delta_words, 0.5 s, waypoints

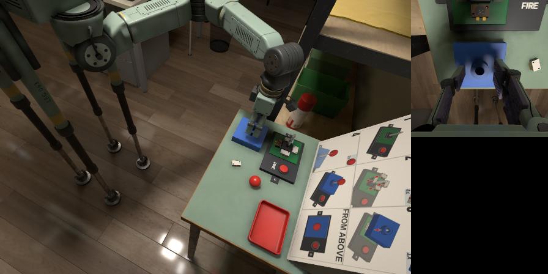R 211 551 464, 0 100 -1, -44 -1 -90, 50. Base. Camera 617, 7 80 59, 100 -8 0

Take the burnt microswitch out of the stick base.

R right 70 down 8 near 35 tipaway 0 B500500500
